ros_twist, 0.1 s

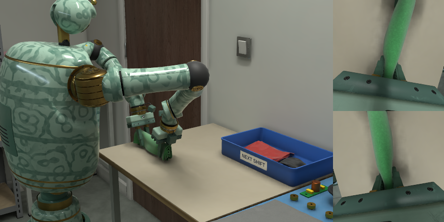R 429 -62 824, -1 33 -94, 100 1 0, 20. L 433 86 823, 1 -34 -94, -100 0 -1, 21. Base. Camera -459 -1491 1491, 51 81 -28, 84 -54 -2

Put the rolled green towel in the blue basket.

right_twist: {linear: {x: 0.037, y: -0.001, z: 0.192}, angular: {x: 0.06, y: -0.17, z: 0.01}}
right_gripper: {position: 0.012}
left_twist: {linear: {x: 0.036, y: 0.004, z: 0.190}, angular: {x: -0.05, y: -0.14, z: -0.03}}
left_gripper: {position: 0.013}
cmd_vel: {linear: {x: 0.000, y: 0.000}, angular: {z: 0.00}}
